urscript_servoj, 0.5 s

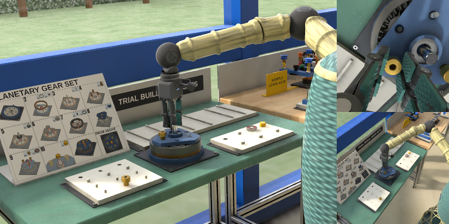R joints 114 43 66 100 -74 -80 44, 767 -199 108, 0 0 -100, -13 99 0, 23. Torso joints 559. Camera -224 1076 615, 59 -75 -28, -79 -61 -6
servoj([1.9935, 0.7451, 1.1490, 1.7379, -1.2879, -1.4015, 0.7724])
rq_move(203)
set_torso([0.559])

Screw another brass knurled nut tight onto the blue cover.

servoj([2.0557, 0.7219, 1.0522, 1.7394, -1.2371, -1.3364, 1.7876])
rq_move(226)
